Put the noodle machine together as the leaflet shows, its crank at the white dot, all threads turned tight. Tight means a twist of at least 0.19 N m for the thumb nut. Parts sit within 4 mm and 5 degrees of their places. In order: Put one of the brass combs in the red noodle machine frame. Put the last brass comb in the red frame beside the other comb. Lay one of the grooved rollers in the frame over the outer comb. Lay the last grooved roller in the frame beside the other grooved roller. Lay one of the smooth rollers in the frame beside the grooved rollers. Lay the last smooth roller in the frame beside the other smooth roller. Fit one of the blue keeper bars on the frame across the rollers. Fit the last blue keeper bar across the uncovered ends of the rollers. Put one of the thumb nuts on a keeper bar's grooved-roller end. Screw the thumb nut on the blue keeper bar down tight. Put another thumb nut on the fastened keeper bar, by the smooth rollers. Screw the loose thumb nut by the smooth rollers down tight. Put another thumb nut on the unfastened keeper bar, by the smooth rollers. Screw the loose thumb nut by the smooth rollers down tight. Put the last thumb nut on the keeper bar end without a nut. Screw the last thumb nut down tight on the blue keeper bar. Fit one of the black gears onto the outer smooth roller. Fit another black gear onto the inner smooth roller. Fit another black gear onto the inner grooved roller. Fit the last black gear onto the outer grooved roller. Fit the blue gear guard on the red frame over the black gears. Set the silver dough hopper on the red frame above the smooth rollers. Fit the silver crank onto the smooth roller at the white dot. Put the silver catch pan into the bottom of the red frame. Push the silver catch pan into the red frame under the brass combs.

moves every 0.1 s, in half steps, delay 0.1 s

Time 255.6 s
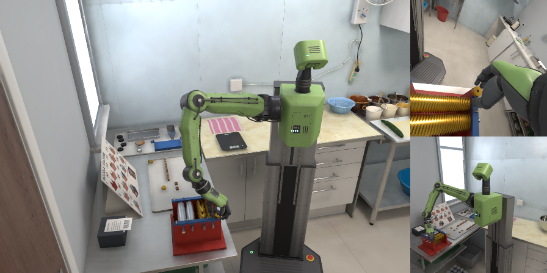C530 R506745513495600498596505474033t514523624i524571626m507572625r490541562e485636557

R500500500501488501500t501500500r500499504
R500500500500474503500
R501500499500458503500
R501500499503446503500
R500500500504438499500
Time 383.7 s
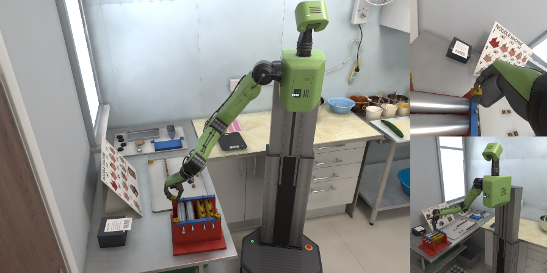C530 R458746543499600501403498523015t514531624i523563625m506559625r490540559e508691607

R501500499497524497500
R500500497497532497500t505529488r500501499
R500500497499536496500
R500500497499536496500
R500498497497536497500t507529488r500501499
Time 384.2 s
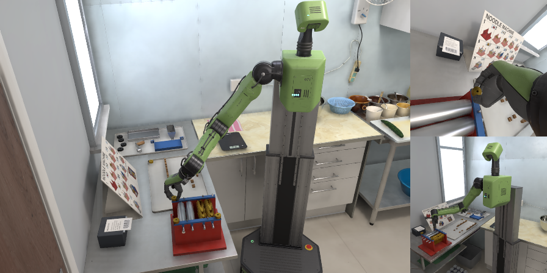C530 R458746543502600499412502547015t513531624i524562625m507560625r490542557e509691600

R500498497499538499500
R500500497499538499500
R500500497499538499500
R500500497499538499500
R499500499500536500500
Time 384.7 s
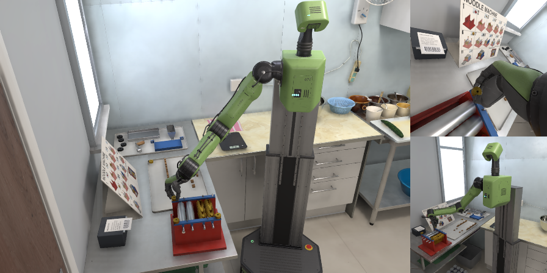C530 R458746543502600496433504574015t512531624i524562625m507560625r490543556e509688590

R499500499501536499500t509530487i497484494
R500500497501534499500
R500500497500528500500
R500498497500520500500
R500498497500512500500t511530487i498484494
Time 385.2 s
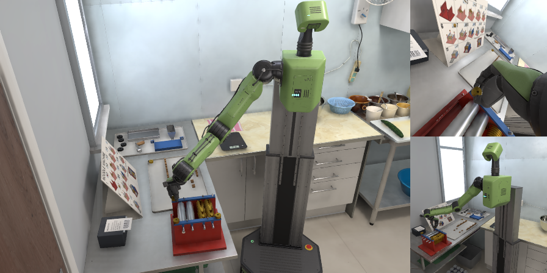C530 R458746543501600497456504590015t511531624i523561625m507560625r490543556e509685582

hold
hold
Rt512530487m498486493
R497500497t509523492i497488496m499489495
Rt503508498i499496499m500496499
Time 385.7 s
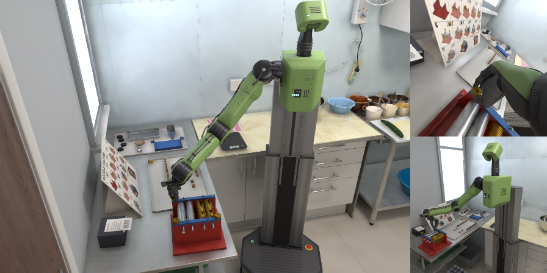C530 R458746543501600497459504591015t512530624i525561625m506560625r490543556e509684581

Rt500499500i500501500m501501500
Rt500498500i500502500m501502500
Rt500497500i500503500m500503500
Rt500497500i500504500m500504500
Rt502494500i500507500m500508500r500498504
Rt503496500i499505500m500508499r500497506
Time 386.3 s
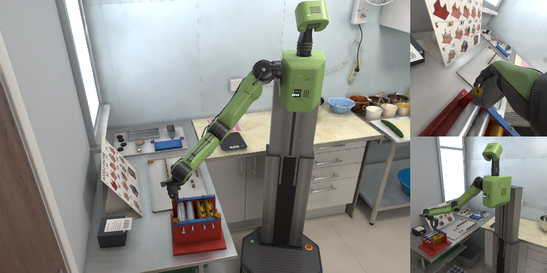C530 R458746543501600496459504591024t511526624i525566625m507565625r490543556e509684581

Rm500505500r500497507
Ri499501500m499501500r500499506
R500500500500498500500r500500504
R500500500500488500500r500501503
R501498501500474500500
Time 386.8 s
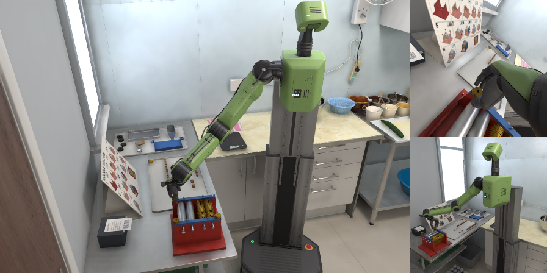C530 R458746543502600496458504591033t514523624i524570625m506571625r490540565e509685582

R501498501499456501500
R501500501499444501500
R501502501501436501500
R500500500503432503500
R501500499504436504500
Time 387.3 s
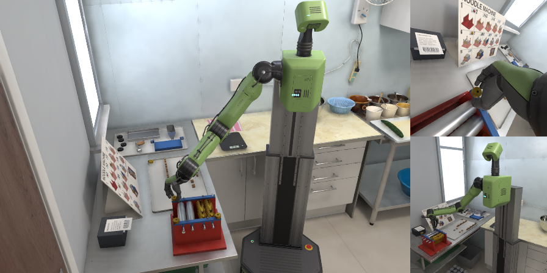C530 R458746543502600498421503561033t514523624i524570625m506571625r490541566e508690598

R503502497504442504500
R503502497503454506500
R501500499501468504500t501503500i500496500m500496500
R501500499501484501500t501504500i500495500m500495500
Ri500495500
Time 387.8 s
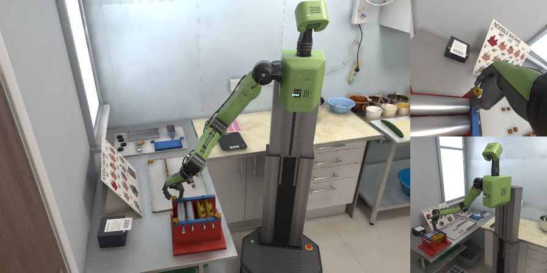C530 R458746543498600501403498522030t515524624i524568625m506569625r490541566e507691608

Rt500503501i500495500m500495500
Rt500503501i500495500m500495500
Rt500503500i500497500m500495500
Rt500505500i500500499m500495500
Rt500502499i499497499m500499499
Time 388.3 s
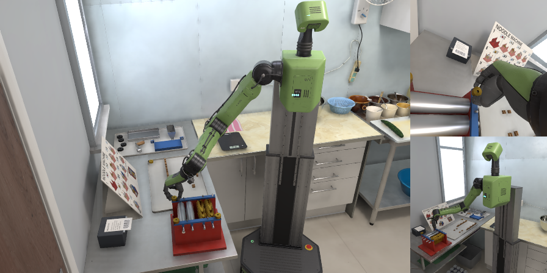C530 R458746543498600501402498522020t515528625i524564626m506563626r490541566e507691608

Rt501513496i499491498m500495497r500500499
Rt502524491i498486496m500489494r500500497
Rt502523492m500489495
Rr500500497
Rt503523492i497487495m499489495r500500497
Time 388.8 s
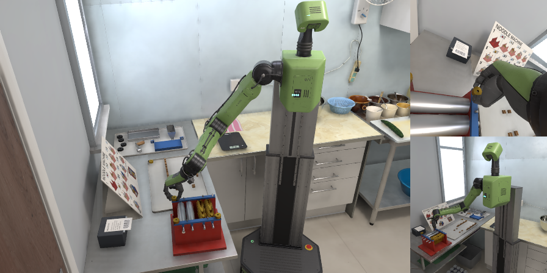C530 R458746543498600501402498522016t515531624i524562626m507562625r490541563e508691608

hold
Rt503524491r500500497
Rt503525490i498486495m500488495r500500497
R501500501499508499500t503526490
R501500501499516499500r500501497
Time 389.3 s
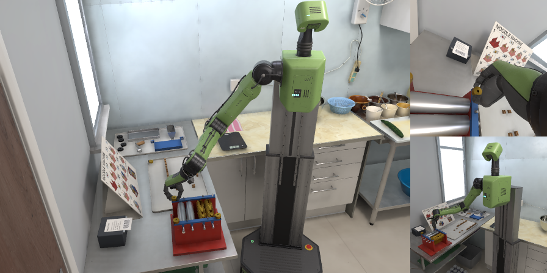C530 R458746543499600501403499524016t515531624i525562625m506562625r490541559e508691607

R500498500497524497500t504526490i497485495
R500500500497530497500m499487494
R500500500499534496500t506529488i496484494m499485493r500501499
R500498500499536496500t507531487
R500498500497538497500r500501499
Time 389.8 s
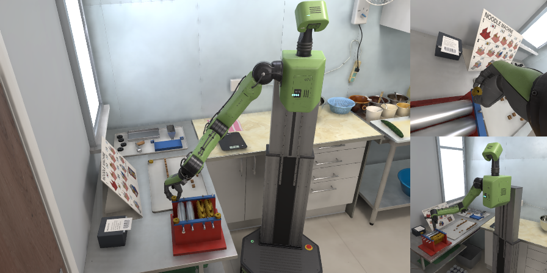C530 R458746543502600499413502550015t511531624i525561625m507562625r490542556e508691600

R500498500499538499500t510531487
R500498500499536499500
R500498500499536499500t513531487
R500498500499536499500
R500498497500534500500t515531487
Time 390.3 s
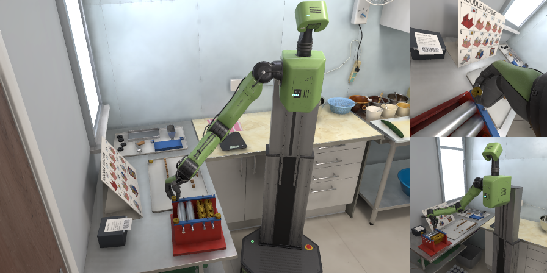C530 R458746543502600496435504576014t509531623i524561625m507561624r490543555e509689590

R500498497501528499500
R499498499501520499500t516531487i496484494
R499498499500512500500
Rt516532486m498485493
hold
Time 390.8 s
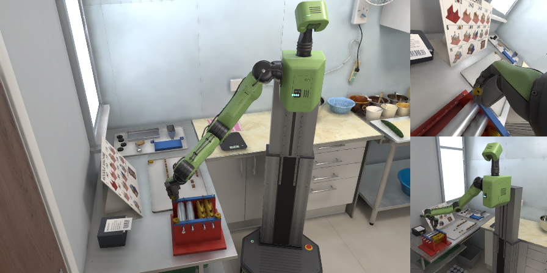C530 R457746543502600496447504585016t512530624i523561625m507562625r490543555e509686586

hold
hold
hold
R503498500
hold
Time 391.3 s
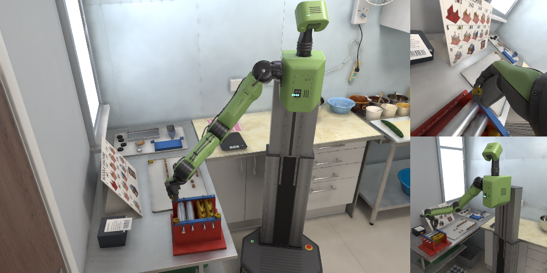C530 R457746543502600496447504585016t515530624i523561625m506562625r490543555e509686586

hold
Rt509525490i498488495m499489495
Rt503509498i499496499m500496499
Rt500499500i500501500m500501500
Rt500498500i500502500m501502500
Rt501497500i500503500m500503500
R501500499t501497500i500504500m500504500
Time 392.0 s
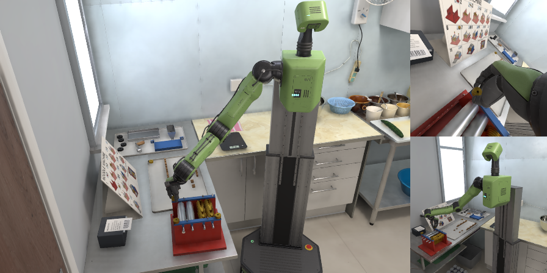C530 R458746543502600496447504585021t514528624i524564626m506564625r490543555e509686586

Rt501494500i500507500m500507500r500498505
Rt500496500m500505500r500497506
Ri500503500r500497507
Rr500499506
R500500500500498500500
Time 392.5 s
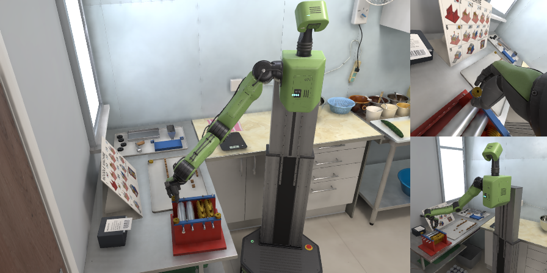C530 R458746543502600496448504585033t515523624i524570626m506570625r490539562e509686585

R500500500500484500500r500501503
R500500500500468500500t500501500
R501498501501448501500
R501498501500434503500
R501500501501430504500
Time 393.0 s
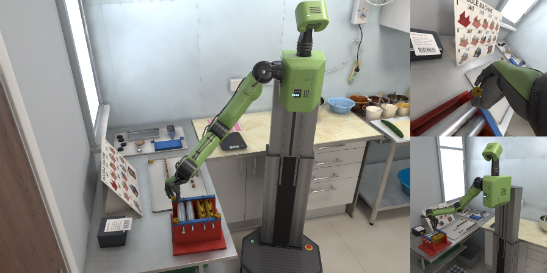C530 R458745543503600497425504566032t515523624i524570626m506570625r490540566e509690596

R503500500504434504500
R503500497504446504500
R502500496503462506500t500504500i500495500m500496500
R501502499500480503500t500505500i500494500
R501502499t500505500i500494500m500495500
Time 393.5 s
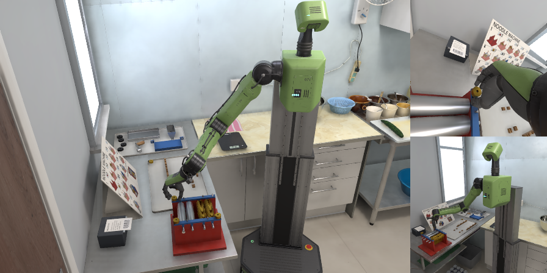C530 R458745543498600501403498522028t515525624i524568626m506568625r490540566e507691608

R501500499500500500500t500504500i500494500m500495500
Rt500504500i500498500m500495500
Rt500504500m500495500
Rt500501500i500496499m501500500
Rt501512496i499490497m500495497r500500499
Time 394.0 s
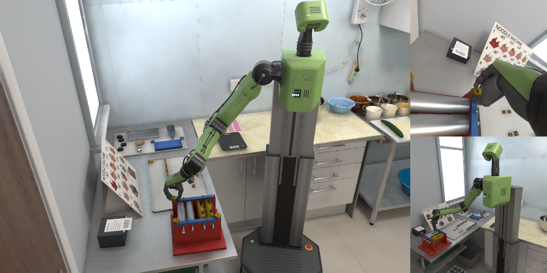C530 R458746543498600501402498522018t515530624i524563626m506563625r490540565e508691608

Rt502523491i498485495m500490495r500500497
Rt503528489i497483494m499487494
Ri497483494r500500497
Rt503530487i497482493m499486494r500500497
Ri497481493
Rr500500497
Rr500500497
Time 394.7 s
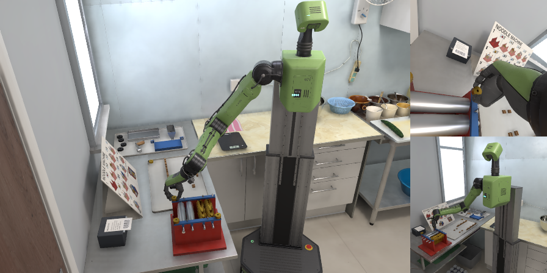C530 R458746543498600501402498522015t516532624i526562626m505561624r490540560e508692608

hold
Ri495482493r500501498
hold
R500500497
Rr500501499
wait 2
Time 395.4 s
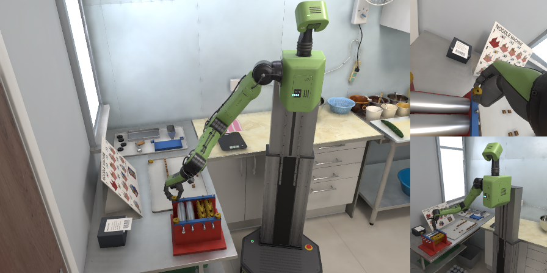C530 R458746543498600501402498522015t515532624i524563626m505561625r490542557e508691608

R499500499499508499500r500501499
R499500499499516499500
R500498500499524496500
R500498500499530496500
R500500500497534497500
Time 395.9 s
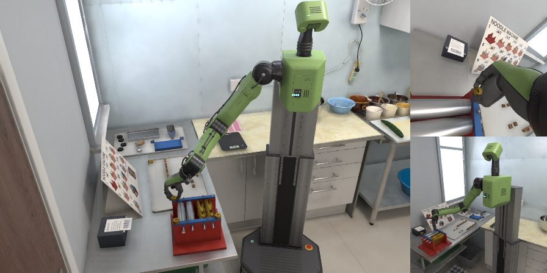C530 R458746543501600499407501537015t512531624i524561625m505562625r490543556e508691603

R500498500497538497500
R501498501499538496500t509531487i497484494
R501500501500538497500
R503498500499536499500t512531487m500485493
R503498500499536499500
